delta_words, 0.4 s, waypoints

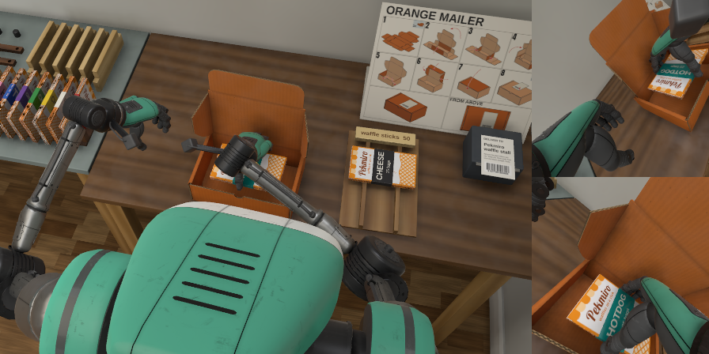R -51 1040 664, 0 100 -1, 25 1 97, 93, tips 16 -7 124, 21 102 125, 4 101 125, -13 100 121, -28 98 105. L -262 984 709, 4 100 5, -65 6 -76, 49, tips 15 -15 125, 21 -79 125, 4 -79 125, -13 -79 122, -27 -81 109. Base. Camera 1890, 0 85 52, 100 1 0

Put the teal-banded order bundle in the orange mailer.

R down 56 away 3 tipaway 0 close 15t500516503i500492502m500497500r500494501l500500500 L up 1 open 1t500500500i500500500m500500500r500500500l500500500 B500500500
